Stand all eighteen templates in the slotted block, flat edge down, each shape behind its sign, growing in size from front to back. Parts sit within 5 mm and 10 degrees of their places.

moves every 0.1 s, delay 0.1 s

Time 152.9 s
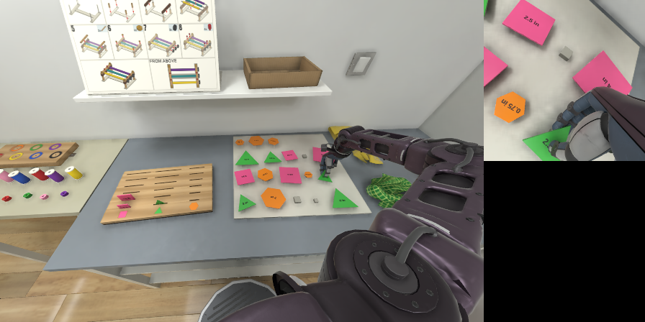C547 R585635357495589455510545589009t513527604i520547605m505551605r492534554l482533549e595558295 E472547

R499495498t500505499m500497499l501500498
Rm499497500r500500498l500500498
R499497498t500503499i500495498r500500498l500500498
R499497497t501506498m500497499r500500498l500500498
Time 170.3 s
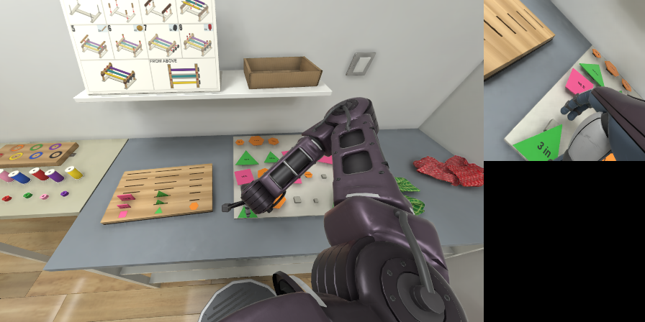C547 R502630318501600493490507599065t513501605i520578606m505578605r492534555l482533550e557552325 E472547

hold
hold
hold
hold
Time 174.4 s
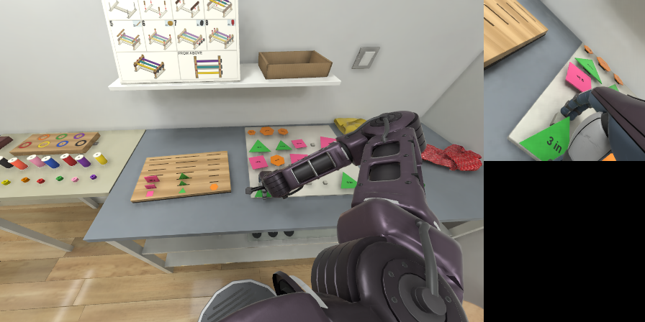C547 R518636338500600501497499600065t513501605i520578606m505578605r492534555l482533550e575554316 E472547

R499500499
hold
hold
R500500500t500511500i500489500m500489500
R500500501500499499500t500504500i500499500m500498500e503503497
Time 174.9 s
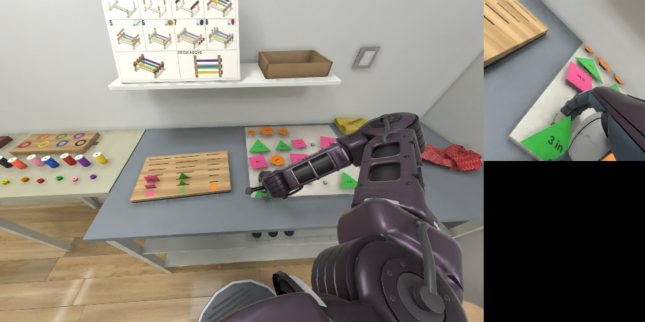C547 R518636338500600501497499600065t513501605i520578606m505578605r492534555l482533550e576555316 E472547

R500500502t500509500i500497500m500496500r500500499l500500499e504504497
R499499501t500511500i499496500m500496499r500500497l501500498e503505497
R499499502t501515499i499492500m500492499e504504497
R499500502t501513498i500491499m500491499l501500498e505504497
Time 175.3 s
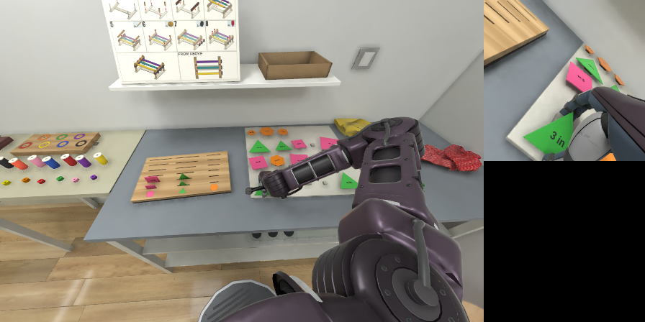C547 R518637339501600501496499600046t513513605i520572606m505572605r492534553l482533549e576557315 E472547

R499500502t501511498i500490499m500490499r500500498l500500498e503503498
R499500501i500491499m500491499r500500498l500500498e502504498
R499499501t500502500r500500498l500500498e502503498
Rt499487502i500503501m500503501r500500502l500500502e503504497
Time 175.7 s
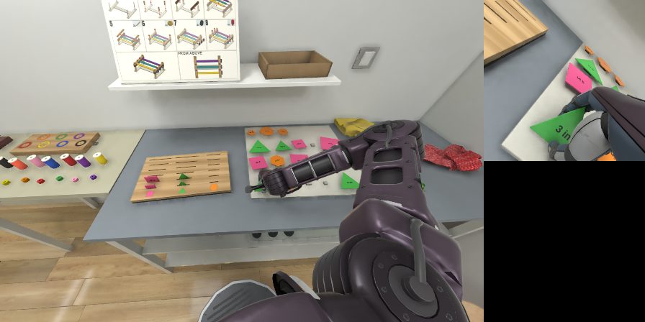C547 R518637340501600501496499600025t514525603i520563605m505563604r492534551l482533546e577558314 E472547

Rm500506501l500500502
Rt499489501i501505500m500507501
Rm500502500r500500502l500500502
hold
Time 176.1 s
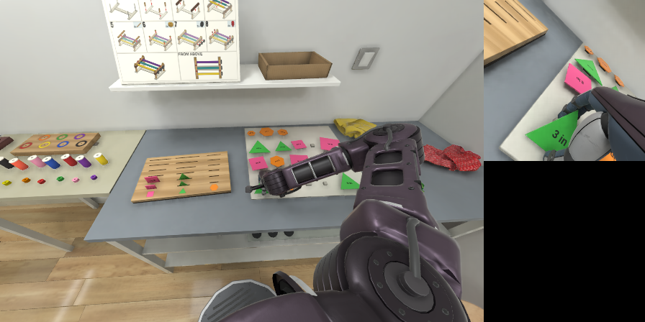C547 R518637340501600501496499600042t513513605i520567606m505568605r492534553l482533548e578560314 E472547

Rr500500502
R500498500498500500500t500506500i500495500m500495500l500500501
R500494501493500500500
R500491501488501500500t500505500i499495500m500495500
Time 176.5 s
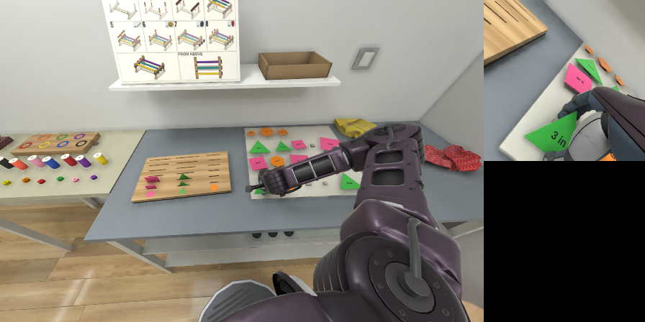C547 R518637340501600499496501600038t513514605i520565605m505565605r492534555l482533550e578560314 E472547

R499490501483501500500t500505500i499495500m500495500
R499491501481500499500t500504500i500495500m500495500
R499493501480500499500t500504500i500495500m500495500
R499495501481500499500t500505500i500495500m500499500
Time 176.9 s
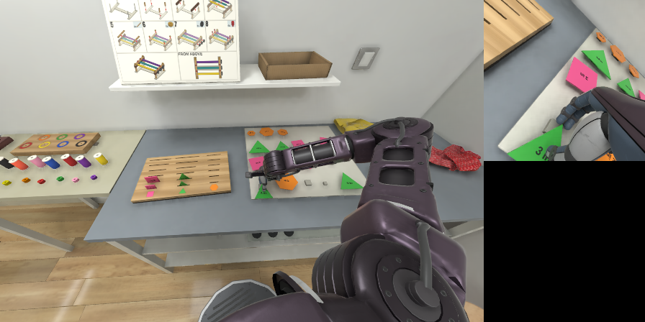C547 R518633340501597477497524597028t513520605i520559605m505561606r492534555l482533550e579556313 E472547

R499497501483500500500t500505500i500495500m500501500
R499498502487500500500t500505500i500495500
R499500502492500500500t500505500i500495500
R499500502496500500500t500505500i500495500
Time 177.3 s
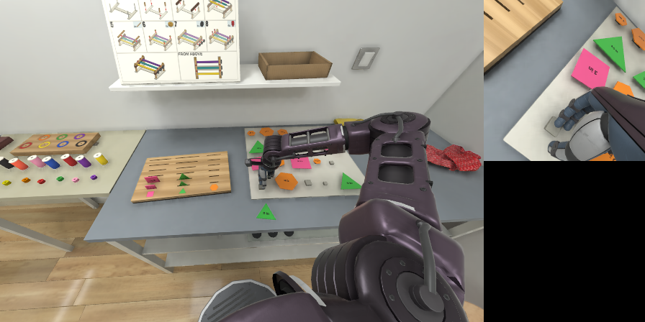C547 R518632340501590456497544590019t513525605i520553605m505560606r492534555l482533550e576554315 E472547

Rt500505500i500495500
R500500501t500505500i500495500
R500501501t500505500i500495500
R500500501t500505500i500495500
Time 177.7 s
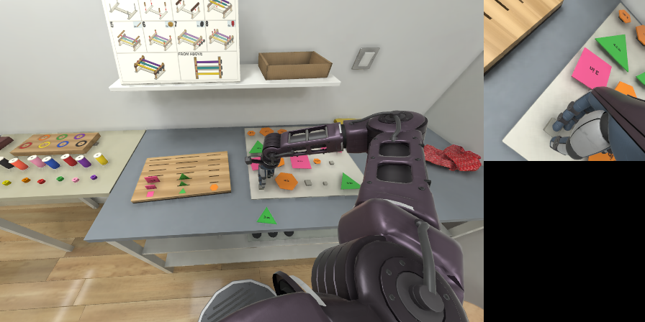C547 R518632341501589454497546589010t513531605i520547605m505560606r492534555l482533550e575554316 E472547

R499499500t500504500i500496500m500499500
R499497499t500505498i499497499m500495499
R499495497t500503500i500497500
R500492494m500495500
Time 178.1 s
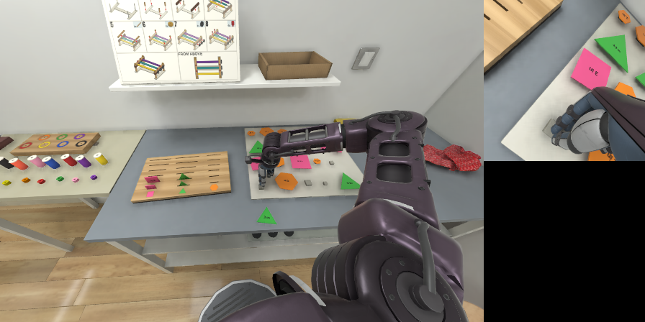C547 R518632341501589454497546589002t513536604i520543605m505558605r492534555l482533550e575554316 E472547

R500489493t500501500m500496500
R500485494m500496500
R499481496m500495500
R499484498m500495500
